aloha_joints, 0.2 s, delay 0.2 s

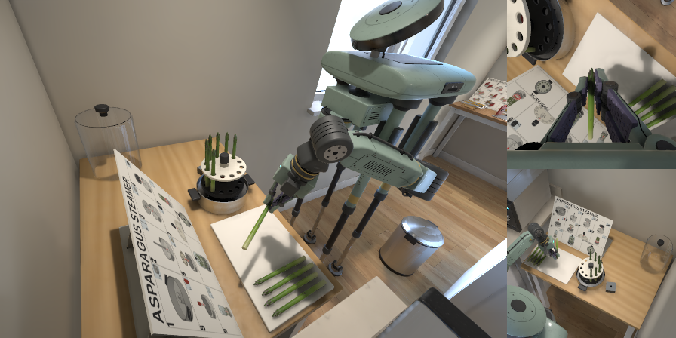R joints -89 99 66 102 -121 -96 -60, 625 203 1001, 14 -33 -93, -60 72 -35, 10. Torso joints 604. Base. Camera 925 543 1423, -45 -67 -59, -87 47 12
[-1.561, 1.734, 1.161, 1.782, -2.114, -1.678, -1.044, 0.08, 0.604, 0.000, 0.000, 0.000]

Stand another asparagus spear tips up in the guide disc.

[-1.539, 1.681, 1.129, 1.698, -2.406, -1.534, -1.495, 0.06, 0.603, 0.000, 0.000, 0.000]
